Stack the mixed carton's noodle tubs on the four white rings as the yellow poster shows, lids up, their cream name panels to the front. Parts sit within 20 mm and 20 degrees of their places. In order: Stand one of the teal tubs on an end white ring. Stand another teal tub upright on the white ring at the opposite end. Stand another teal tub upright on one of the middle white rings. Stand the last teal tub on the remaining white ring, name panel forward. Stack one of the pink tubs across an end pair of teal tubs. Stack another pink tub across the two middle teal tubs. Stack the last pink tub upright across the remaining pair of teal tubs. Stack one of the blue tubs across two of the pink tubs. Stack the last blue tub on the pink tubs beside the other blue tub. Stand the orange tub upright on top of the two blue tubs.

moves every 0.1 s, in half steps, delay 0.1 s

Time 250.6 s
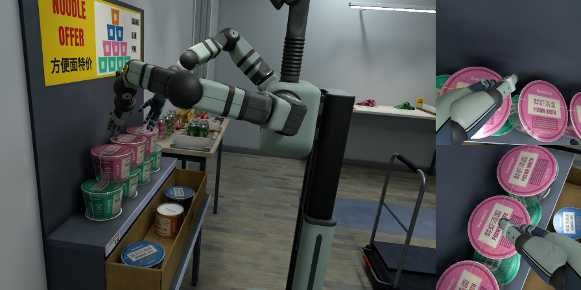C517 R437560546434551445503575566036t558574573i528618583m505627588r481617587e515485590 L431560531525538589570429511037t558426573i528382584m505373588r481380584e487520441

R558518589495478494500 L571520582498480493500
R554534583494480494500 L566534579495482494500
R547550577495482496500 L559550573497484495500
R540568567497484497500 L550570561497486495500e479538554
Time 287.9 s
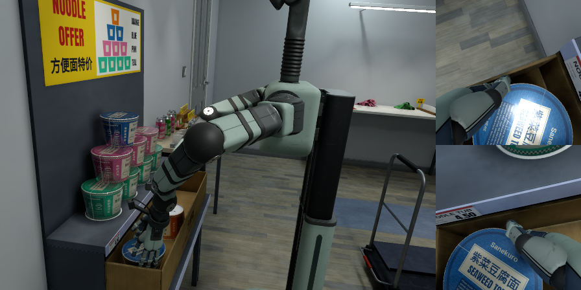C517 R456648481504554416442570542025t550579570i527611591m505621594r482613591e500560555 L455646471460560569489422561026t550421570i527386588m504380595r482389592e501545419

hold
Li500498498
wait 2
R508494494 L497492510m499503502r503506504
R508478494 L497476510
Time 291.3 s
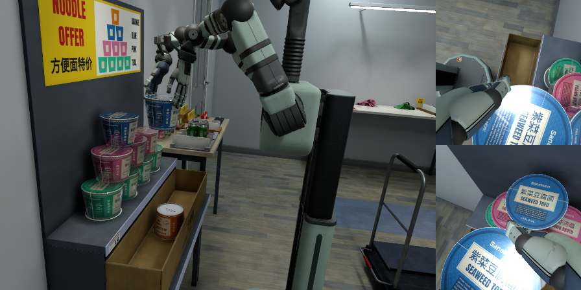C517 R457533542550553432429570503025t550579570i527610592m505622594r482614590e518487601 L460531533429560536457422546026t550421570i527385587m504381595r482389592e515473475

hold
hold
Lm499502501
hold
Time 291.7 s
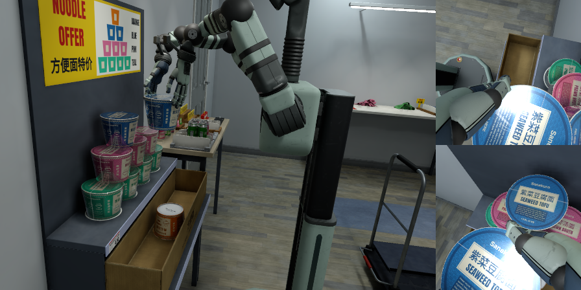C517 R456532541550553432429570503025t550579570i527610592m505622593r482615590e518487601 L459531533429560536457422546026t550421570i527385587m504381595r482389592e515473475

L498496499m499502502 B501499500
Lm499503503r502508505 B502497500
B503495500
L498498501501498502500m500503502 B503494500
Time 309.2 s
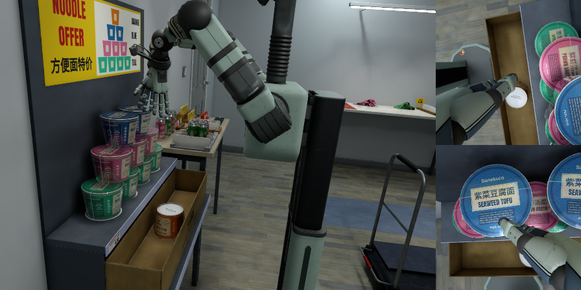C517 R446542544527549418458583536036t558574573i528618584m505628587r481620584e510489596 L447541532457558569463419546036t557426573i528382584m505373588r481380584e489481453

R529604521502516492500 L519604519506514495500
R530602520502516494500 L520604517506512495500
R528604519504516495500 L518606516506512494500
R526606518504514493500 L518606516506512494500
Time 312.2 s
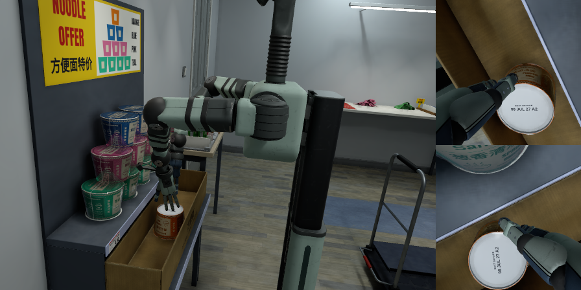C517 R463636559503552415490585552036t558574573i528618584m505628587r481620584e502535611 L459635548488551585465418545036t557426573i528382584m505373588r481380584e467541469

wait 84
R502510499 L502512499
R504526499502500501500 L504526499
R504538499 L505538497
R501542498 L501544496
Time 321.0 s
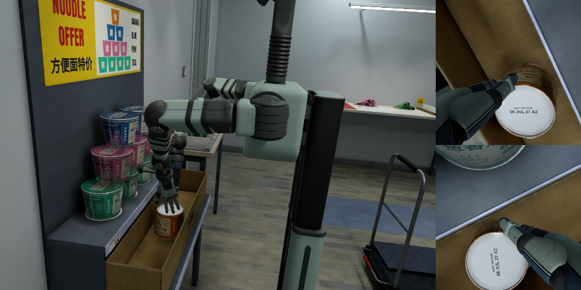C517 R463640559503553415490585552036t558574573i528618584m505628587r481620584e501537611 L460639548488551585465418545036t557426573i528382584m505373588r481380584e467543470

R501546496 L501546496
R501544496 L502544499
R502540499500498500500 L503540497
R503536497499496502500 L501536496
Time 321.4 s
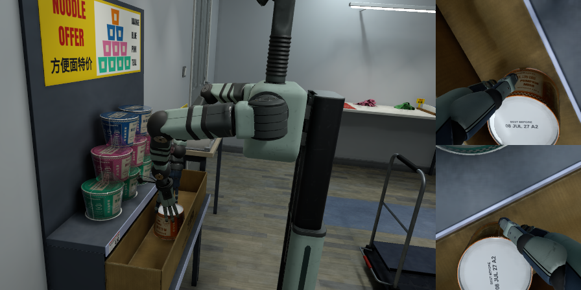C517 R463649559503553415490585552036t558574573i528618584m505628587r481620584e499544608 L460649548488551585465418545036t557426573i528382584m505373588r481380584e469551472

R499524496499490502500 L500524500
R498510493500482500500 L501512502
R497502491502478501500 L499502502
R499498491502480501500i500502497m500502498 L499500502i500498498m500498498r500502502
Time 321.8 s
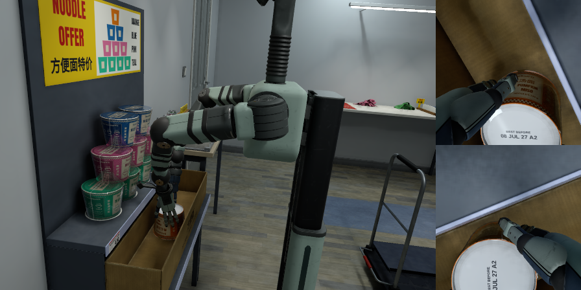C517 R463654559510552415486585551036t558574573i528618584m505628587r481620584e497548604 L460654548488551585465418545036t557426573i528382584m505373588r481380584e471556474

R500496492500486500500i500499500m500499501r501496503 L501498504i500501501m500501501r500505505
R501498490500490500500i500496503m500495504r501493506 L501498504i499504504m500505504r501508508
Ri499495505m500493507r501491508 L501498504i499507506m500507507r501511509
R504498493500498500500i499495504m500498502r501488509 L501498502i499508507m500506505r502515510
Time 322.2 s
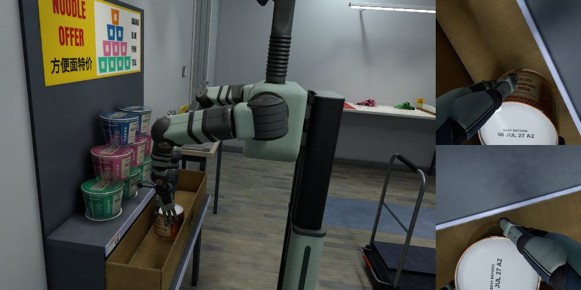C517 R463654557520553417479585549033t558574573i528614588m505625591r482615588e494548601 L459654549488551585465418545034t557426573i528384586m505376592r482386590e471556475

R504498493500498500500i499496503m500506493r501494505 Li499511508m500494493r500499499
Ri501503496m500506493r500500501 L499496504i498514509
R503496490i501507493m500504495r500499501 Li500499499m499495494r500502501
R502494492t499500500i501505495m500501499r501497502 L501494504t499499499m500499498r501506504
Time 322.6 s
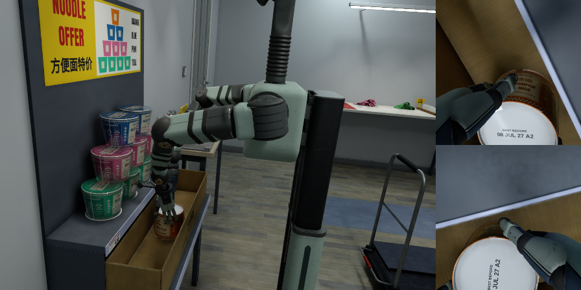C517 R463654557521554418479584550032t558574573i527612591m505627589r482613591e494547601 L459654549488552585465418545030t557426573i527393593m505375590r482387590e471556475

R502488494i500502498m500499500r501495503 L503486505t497497499i499499500m500501501r501507505
R504480495 L501478502t496497498i499503502r501505504
R504476495t497502499m500499501r501494504 L500474500t496497499i499506504
R502476494t496503499m500495505 L500474500t497498499i499505503r500504503
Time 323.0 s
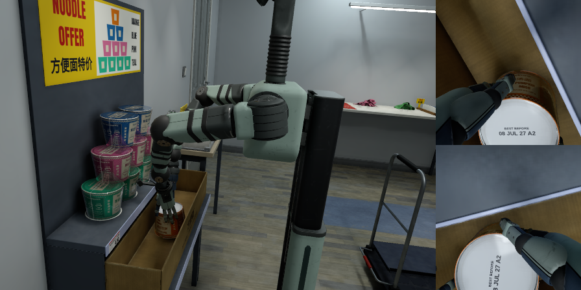C517 R463651557521554418479584550032t557574572i527613589m505625589r482613590e494546601 L459651550488552585465418545027t554424572i527391592m505377592r483389592e471554475

R502484494t496503499m500494506 L501482502t497498499i499505503
R502492494t496502499 Li499505504
Rm500497503r501494505 Li499505504
Rt498501499 Li499505503
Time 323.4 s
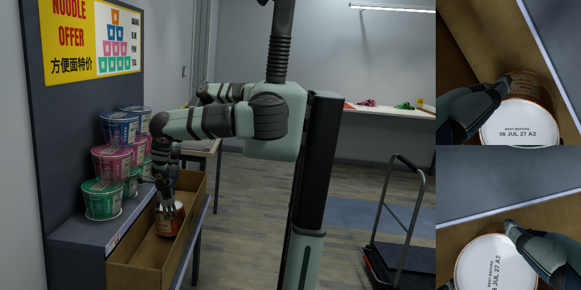C517 R463649557521554418479584550028t552578571i527613590m505623592r482612591e494544602 L459649549488552584465418546024t551422571i527393593m505377593r483390593e470552474

Rt498501499
hold
Rr502494504 Lr501504503
Li499505503
hold
Rm499497502 Li498505503
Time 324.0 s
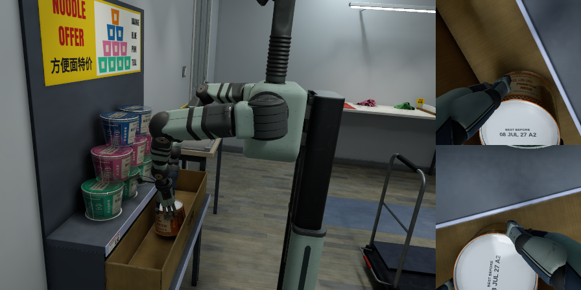C517 R463649557521554418479584550027t550579570i527613590m505624592r482612591e494543602 L459649549488552584465418546023t551421571i527395594m505377592r483391593e470552474

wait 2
Rm500496503 Li498505503
Rm500496504
hold
Rm500495504
hold
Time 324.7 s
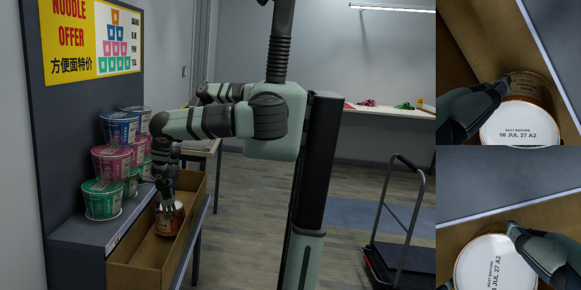C517 R463649557521554418479584550027t550579570i527613589m505623592r482611591e494543602 L459649549488552584465418546023t551421571i527395594m505377592r483391593e470552474

Rm500496504
Rr502494504
Rm499495504
Rm499495504 Lr500503502e502514494
Rr502494505 L503496505504500501500e502530486
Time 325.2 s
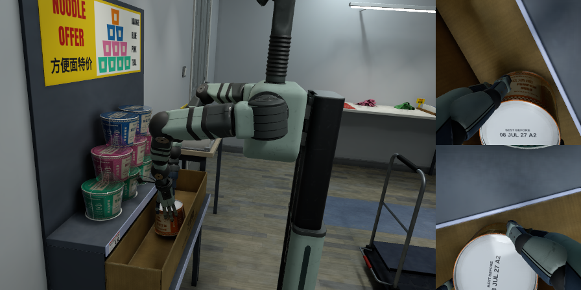C517 R463649557521554418479584550027t550579570i527613589m505623592r482611592e494543602 L459649549488552584465418546023t551421571i527395594m505377592r483391593e470552474

L501496504e505538478
Rm500496503 Le506542479
Le510546482
Le512544483
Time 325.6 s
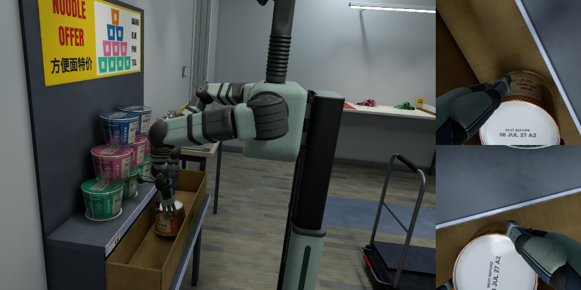C517 R463649557521554418479584550026t550579570i527613589m504622593r482611592e494543602 L459649549488553584465418546023t551421570i527395594m505377592r483391593e470558470

Le514544488
Le516540490
Le519542491
R503486490 L501484504506500502500
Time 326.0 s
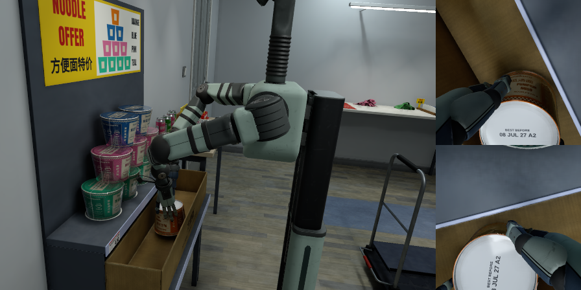C517 R463649557521554419479584550026t550579570i527614589m505622592r482611592e494543602 L459649549488553584465418546023t551421570i527395594m505377592r483391593e473567467

R503466490 L501464504
R500440492e513466519 L500438506
R500414492 L500414506
R500398492 L501398504
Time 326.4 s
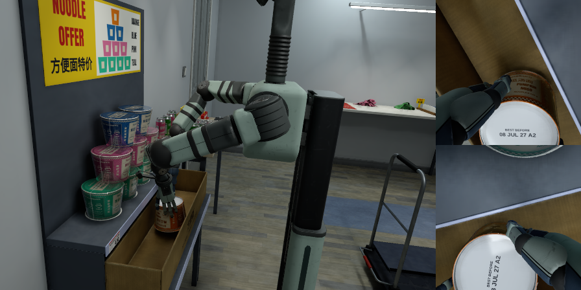C517 R463643557521554418479584550026t550579570i527614589m505622592r482611592e496539604 L459643549488552585466418546023t551421570i527395594m505376592r483390593e472567464

R500394492 L501392504
R503396490 L501394504
R503396490496500499500 L501396504r501503502
R500394492r502494504 L503394505
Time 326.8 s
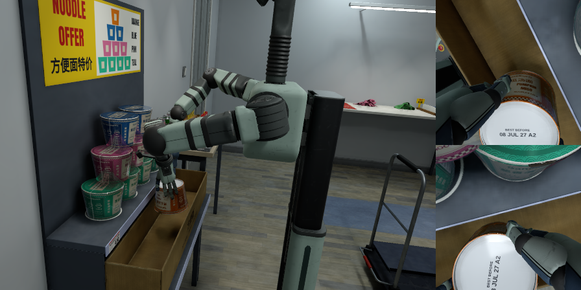C517 R463622557520554418479584550026t550579570i527614589m505622592r482611592e501525609 L459622549488552585465418546023t551421570i527395594m505376592r483391593e468556461

R502394492498500501500 L503394505503500503500
R504392493496502507500 L503392505501502509500e488416505
R508392494493506515500 L504388507499504516500e494388506
R511392497493508523500r502494504 L508388509499508523500e503384509
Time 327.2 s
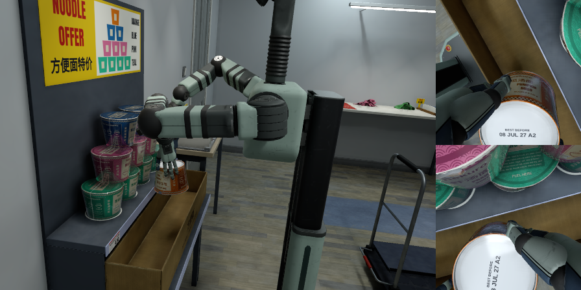C517 R463600557519554418477583550026t550579570i527614589m505622592r482610592e509512612 L459600549488552584468417546023t551421570i527395594m505376592r483390593e465542460

R511390499492508527500m499496504e578482541 L509386511500510527500e514384510
R511390497491510529500 L509386511499510529500e521394513
R509392497491510529500 L508388509498510529500e531394514
R507392496491510529500 L504388507498510529500e538400512
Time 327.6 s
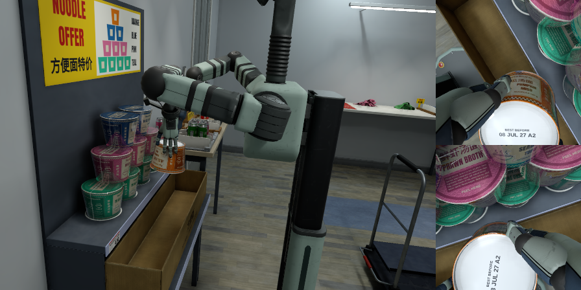C517 R464578558503553416466580549026t550579570i527614589m504622593r482610592e526507620 L460577551484552584487415551023t551421570i527395594m505376592r483390593e468517462

R506392494492508527500m500496503 L504388507498510529500e548400508
R506390494492508527500 L504386507500510527500e552410508
R506392495494508527500 L504386507500510527500e553422506
R504392495492506527500e531512509 L504388507498508527500e561424506
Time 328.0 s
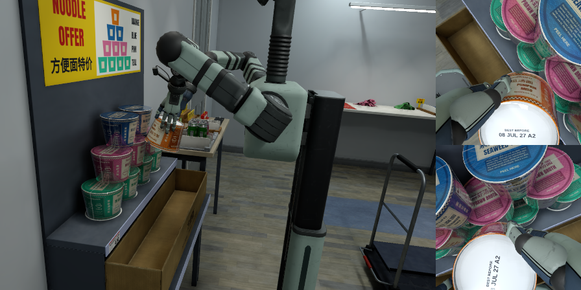C517 R465559559489550414455575549026t550579570i527614589m504622593r482610593e539507624 L460557552480552583505416554023t551421570i527395594m505376592r483390593e477496464

R500390494492506527500e518516510 L502388507499508525500e565430507
R500398494492506527500e511512505 L500394508499510525500
R498404493494506527500e507508504 L498400508500510527500
R494422494493506529500 L496418507499510529500e536472511
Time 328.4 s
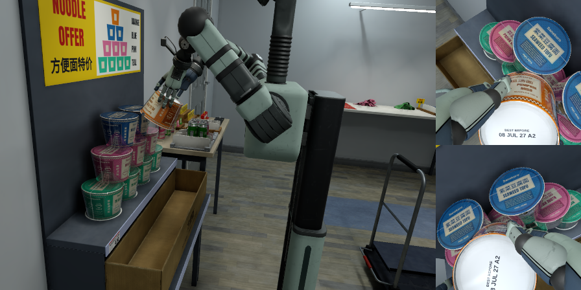C517 R464534559473542414443565550026t550579570i527614589m504622593r482610593e545508625 L459531553475551583526421556023t551421570i527395594m505376592r483390593e491481465

R491450495492508533500 L493446508498510533500r500504503
R489472496491508537500 L491468510498510535500
R487484496491506537500 L491480510497510537500
R485490495493506538500 L489486509497510537500
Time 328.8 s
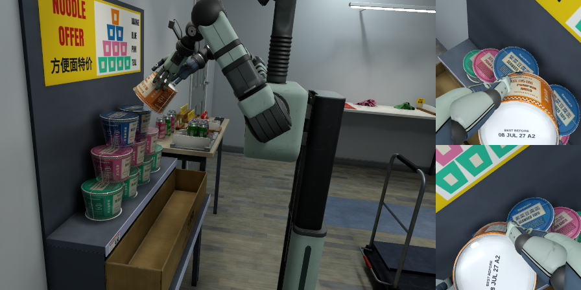C517 R462523560459532415433553552026t550579570i527614589m504622592r482610592e547512627 L457518554469547583546432556023t551421570i527395594m505376592r483390593e498476467

R485492495492506539500 L488490507499510537500r501504503
R483496495492506539500 L488494507499510537500
R481504494492506539500 L488498507497510537500
R481508494492504539500 L488506507496510539500
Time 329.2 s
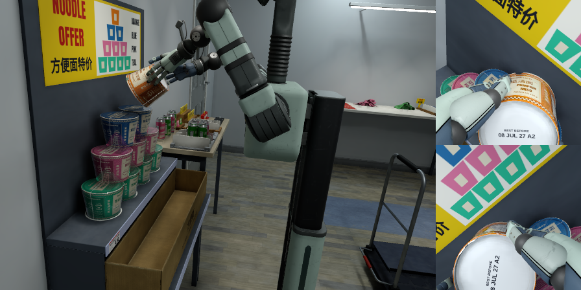C517 R458522561449518416425538554026t550579570i527614589m504622592r481610592e550521630 L454516555463542583564446555023t551421570i527395594m505376592r483390593e500475468

R481512494492504539500 L486512506496510539500
R481518492495504538500 L486516506497510537500
R481522492495504538500 L486520506498510535500
R481526492493504536500m501496504 L486526504498508533500
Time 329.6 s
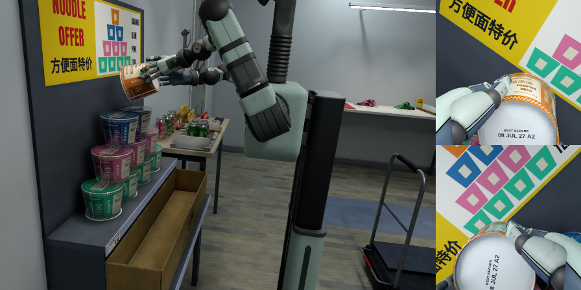C517 R452525561442498418419516557027t550579570i527614589m504623592r481610593e551529631 L449518555456533584580472553023t551421570i527395594m505376592r483390593e501475470

R481530494494504534500 L488532505499508531500
R482534497494504532500e429512493 L488536505499508529500
R480542496496504534500 L486542504499510531500
R476550495495504536500 L484548504496510534500e471542541
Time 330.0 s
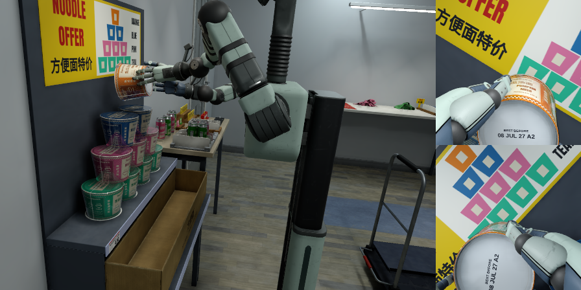C517 R448531561441481421420499560027t550579570i527614589m504623593r482610593e542532630 L446524556453524585586492550023t551421570i527395595m505376592r482390593e500477476

R481556492494504532500 L486556504497508530500e453558538
R488558490497502524500 L489562503500506521500i499505503e446566532
R497552491498500514500e461554478 L498556501501506511500e458556523
R503542490e487548488 L506546502501504504500e468546517
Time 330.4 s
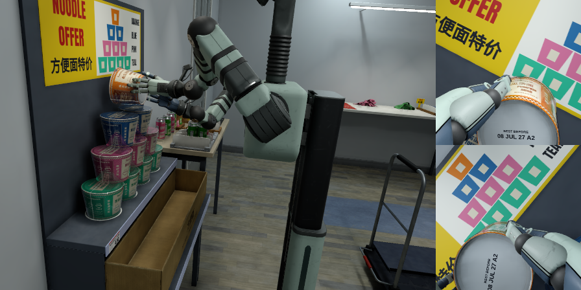C517 R443543562443468424424484564026t550579570i527614589m504622593r482609593e523541625 L442535556452517586588511546023t551421570i527396595m505376592r482390593e493488484

R507526492e496532493 L510532501i498504503e478534512
R504514493i501502498e499520496 L508520500i498504502
R502506494t502499501m501497502r501498502e502512499 L505510497t501501500i499500500m500499498r501502501
R501502496t504498502i501503497m500501499r500504497e506506502 L502506494t504503501i500492495m500498497r500496496
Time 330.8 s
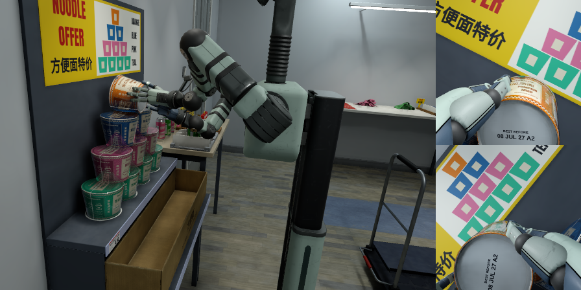C517 R443550562443466425425483564027t550579570i527614589m505622593r482609593e522548623 L442542556452516587588514546022t551421570i527396596m505376592r483390593e488494487

R502500501t507496502i500503496m500504496r499509492e508508500 L501502490t506504502i501487490m500497496r499491492
R503500505m499505495r499510491e513506504 L502496486i501487489r498491492
R502500507t504497501r498509491 L503492484t504503501
R502500507r498506494 L504494489
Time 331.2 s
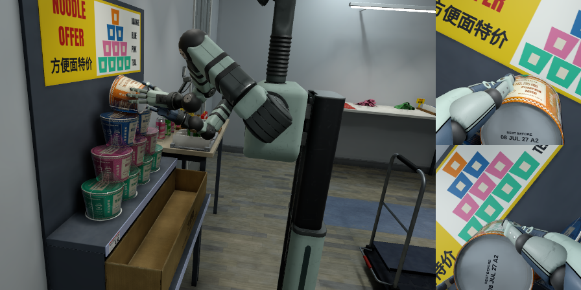C517 R443550562444465424425483563032t555576572i528616586m505624591r482615589e524550624 L442543555453516587588513545030t555424572i527387589m505377592r482384588e488494485

Ri501503497r498503496 L502498492i500499499r500499499
hold
Rr499501498
Rr499503496 Lm500497496
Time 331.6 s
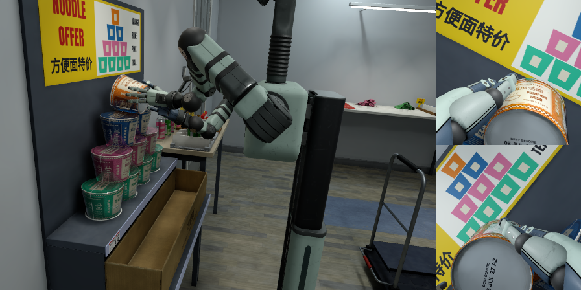C517 R443550563445466424424483563035t557574572i528617585m504627588r481621583e525550624 L442542553454516587588513545035t557427572i528382584m505376592r481380584e487493484

R503498497
hold
Rr498501497
L506498495
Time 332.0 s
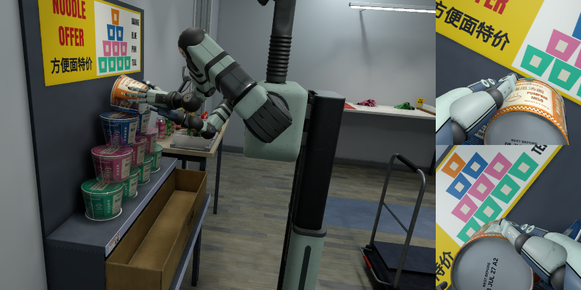C517 R443550563445466424424483563036t557574572i528619584m504627588r481622582e525550624 L442542553454516587588513545035t558427572i528382584m505376591r481380584e487493484

Rr499500498
Rr499501497
Rr499501496 L503500497
Rr499502495
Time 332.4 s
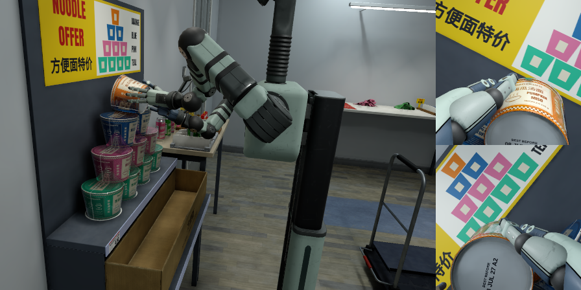C517 R443550563445466424424483563036t557574572i528619584m504627588r481620583e525550624 L442542553454516587588513545035t558427572i528382584m505376591r481380584e487493484

Rr499501496
Rr499501497
Rr499500499
Rr499500501
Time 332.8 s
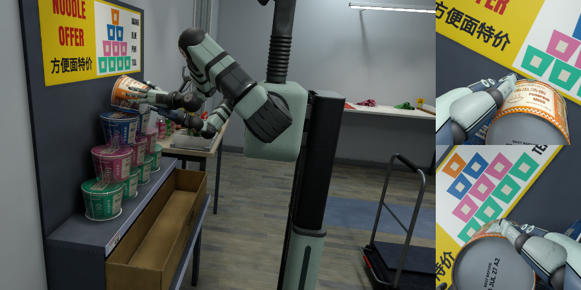C517 R443550563445466424424482563036t557574572i528619584m504627588r481621580e525549624 L442542553454516587588513545035t558427572i528382584m505376591r481380584e487493484

hold
Rr499499502
Rr499497504
hold
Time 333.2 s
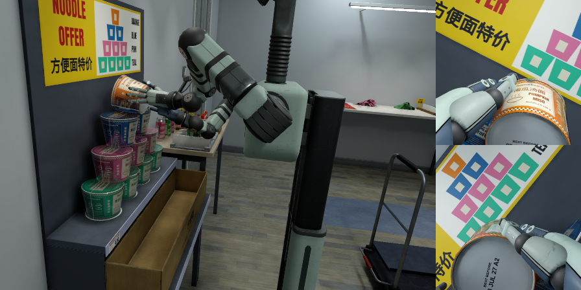C517 R443550563445466424424482563036t557574572i528619584m504627588r481621581e525549624 L442542553454516587588513545035t558427572i528382584m505376591r481380584e487493484

Rr499498503
R501496498499500496500 L499496496501500496500
R502492501502498488500 L498494493502502488500
R504484501503498478500 L497488491505506478500
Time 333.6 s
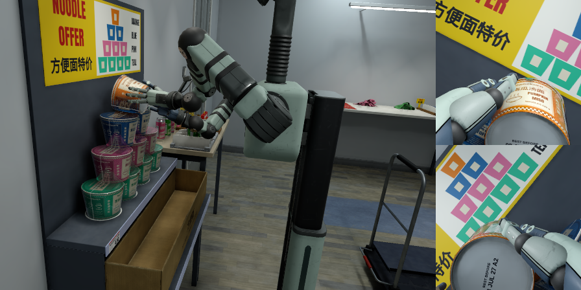C517 R443550563444466424424483563036t557574572i528619584m504627588r481619585e525549625 L442542553454516587589512545036t558427572i528382584m505376591r481380584e487493483

R505478504505498470500r499500500 L495482488504508472500
R505474504506498466500r500501499 L495480488506508468500
R505472504505498464500r501501499 L493480488504510466500
R501472502505498462500 L491480489506510466500
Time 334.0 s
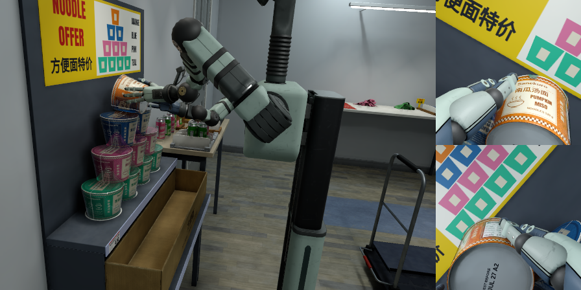C517 R443547564440481422421497562036t557574572i528619584m504627588r480619585e536541629 L440539551461522590591493541036t558427572i528382584m505376591r481380584e485488469

R499472502505498462500 L488482490506508466500
R498474501505498462500 L488486490507508464500
R496476501505498462500 L486486490507508464500
R493476502505500462500 L485484489508508467500
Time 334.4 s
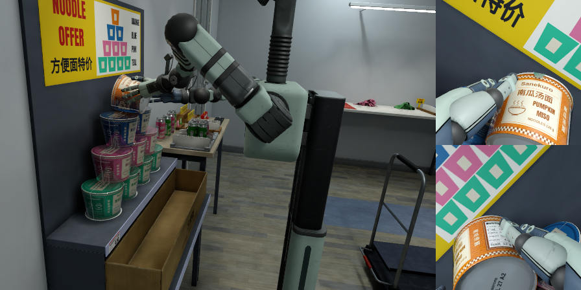C517 R443542565438499421422517561036t557574572i528619584m504627588r481619584e546533631 L438536550473526593588468534036t558427572i528382584m505375591r481380584e482488454

R493476502504500461500 L484486491508508467500
R491476501504500461500 L484488491508508467500
R489476501504500459500 L484488491509508465500
R490476499504500461500 L482490490509508465500
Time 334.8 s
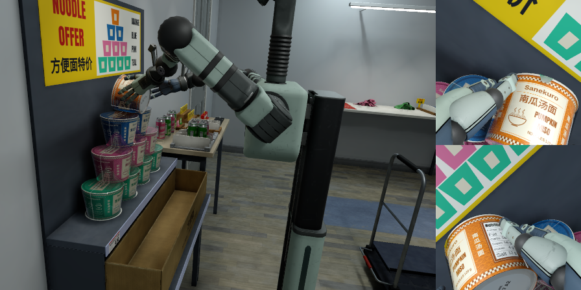C517 R441537566441518421430536561036t557574572i528619584m504627588r481619584e541524629 L434533549486526595579445527036t558427572i528382584m505375591r481380584e480491446

R488476498503500463500e451450475 L482490490508506467500
R485478500503500463500 L482492490508506467500
R484478499504500461500 L482494490509506465500
R482478499503500463500 L482496490509506465500
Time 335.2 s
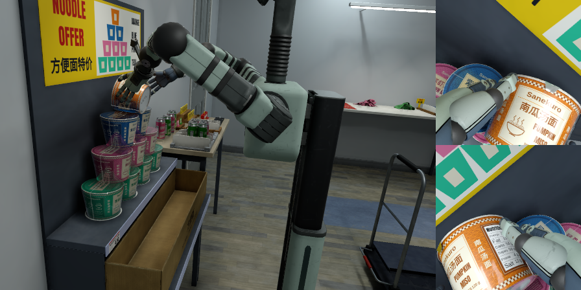C517 R439533567447533422441552562036t557574572i528619584m504627588r481619584e531513624 L431531548495523597566427520036t558427572i528382584m505375591r481380584e478495443

R480478498503500463500 L480496492510506467500
R478480497503502463500 L481498492510506467500
R478482497500502465500e450440432 L481498494509506465500
R475486499500502465500e449438420 L480498496509504465500
